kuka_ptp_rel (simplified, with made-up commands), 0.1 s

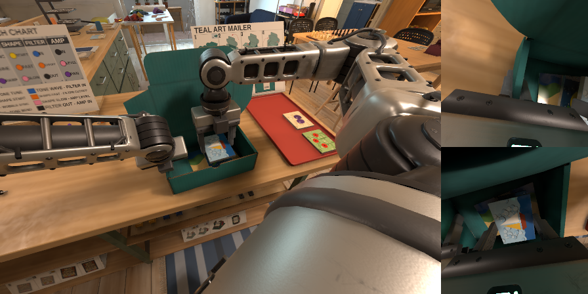R joints 94 69 -95 124 91 -88 77, 355 -269 66, -1 0 -100, -37 -93 1, 74. L joints 101 -9 -114 91 70 -60 89, 430 -141 25, 45 -17 -87, -36 -93 -1, 9. Torso joints 344. Base. Head -42 46. Camera 100 -54 398, 52 -46 -72, -67 -74 0

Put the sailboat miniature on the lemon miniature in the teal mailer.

R: PTP_REL {A1 -1.18, A2 -0.11, A3 -0.56, A4 -0.26, A5 -1.26, A6 1.15, A7 -0.04}
R: GRIP(67.9)
L: GRIP(0.0)
